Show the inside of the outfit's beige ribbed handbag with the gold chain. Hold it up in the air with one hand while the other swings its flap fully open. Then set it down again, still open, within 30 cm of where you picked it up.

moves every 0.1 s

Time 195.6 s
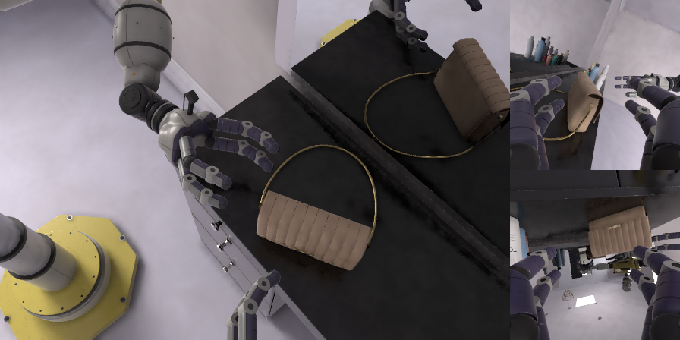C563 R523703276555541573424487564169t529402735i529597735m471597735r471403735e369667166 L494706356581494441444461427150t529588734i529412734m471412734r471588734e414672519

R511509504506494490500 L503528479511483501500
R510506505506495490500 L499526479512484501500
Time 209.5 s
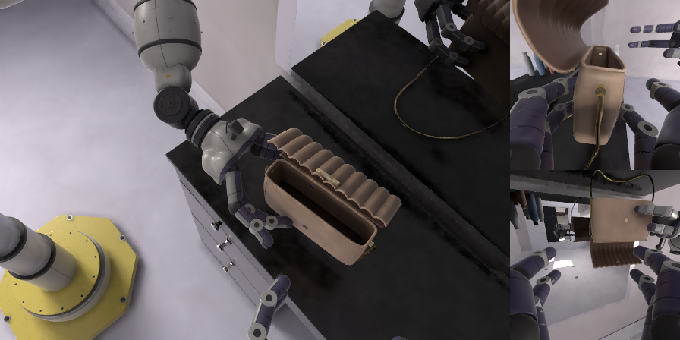C563 R530672273547505588412502547169t529402735i529597735m471598735r471403735e376687177 L521699338580514441440500420133t529621727i529463732m471453732r471546735e429644495

R500500501
L500500500
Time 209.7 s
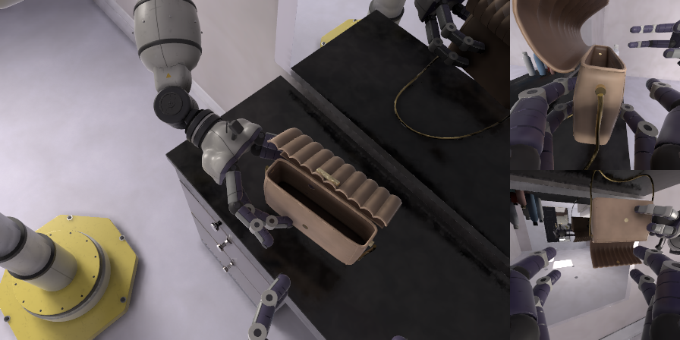C563 R530672273547505588412502547169t529402735i529597735m471598735r471403735e377687177 L522699338580514441440500420133t529621727i529463732m471453732r471546735e429644495

L500505500
L500512501498500500500
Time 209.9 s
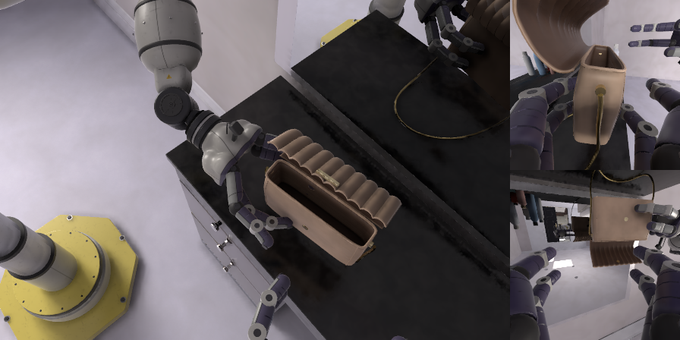C563 R530672273547505588412502547169t529402735i529597735m471598735r471403735e377687177 L522701338580514441440500420133t529621727i529463732m471453732r471546735e429645494

L501522502497500501500
L502531503497500501500
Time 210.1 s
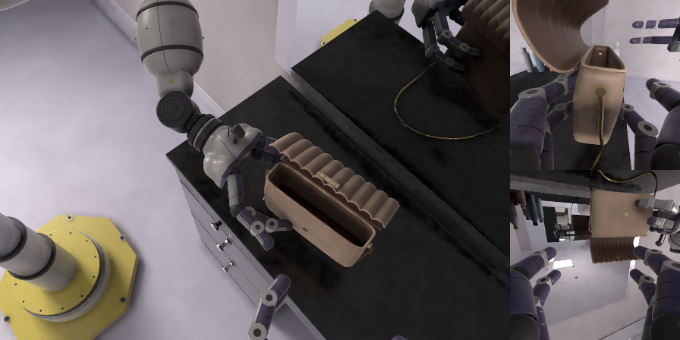C563 R530672273547506588412502547169t529402735i529597735m471598735r471403735e377687177 L522706338579515441441498420133t529621727i529463732m471453732r471546735e429648495

L502536504497500501500
L502537504496500501500
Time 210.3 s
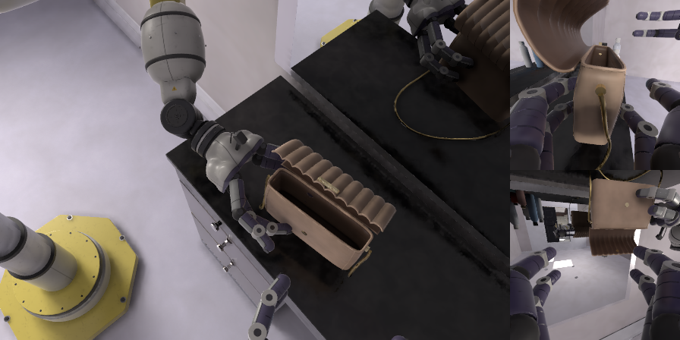C563 R530672273547506588412502547169t529402735i529597735m471598735r471403735e377687177 L523714339579514441441496420133t529621727i529463732m471453732r471546735e430654495

L501535503496500502500
L500536502496500502500
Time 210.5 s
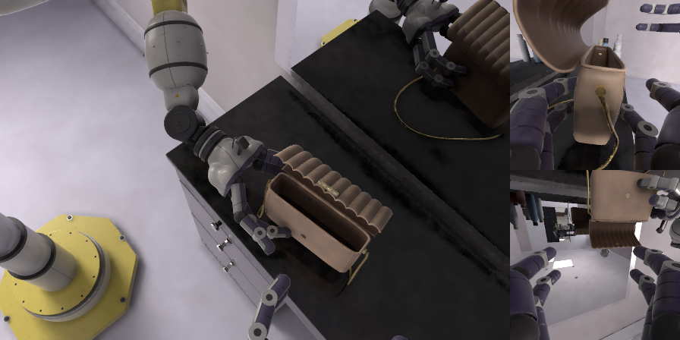C563 R530672273547506588412502547169t529402735i529597735m471598735r471403735e377687177 L523721340579515440441492420133t529621727i529463732m471453732r471546735e430661495

L500532502496500502500
L500528502
